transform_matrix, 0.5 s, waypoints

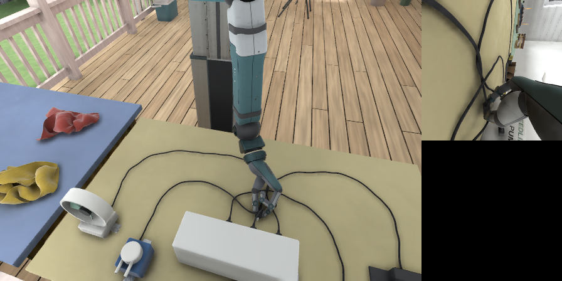R 591 281 20, 75 -19 -63, 23 97 -2, 0, tips 13 41 124, 24 62 126, 6 43 69. Camera 936 268 646, -66 -22 -72, -27 96 -5
matrix: -0.621 0.234 0.749 0.591 0.131 0.972 -0.195 0.281 -0.773 -0.023 -0.634 0.020; gripper: 0.000; thumb: 0.013 0.041 0.124; index: 0.024 0.062 0.126; middle: 0.006 0.043 0.069

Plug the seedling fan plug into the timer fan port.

matrix: -0.628 0.232 0.743 0.588 0.125 0.972 -0.198 0.279 -0.768 -0.031 -0.640 0.015; gripper: 0.001; thumb: 0.017 0.064 0.113; index: 0.019 0.038 0.115; middle: 0.006 0.043 0.064
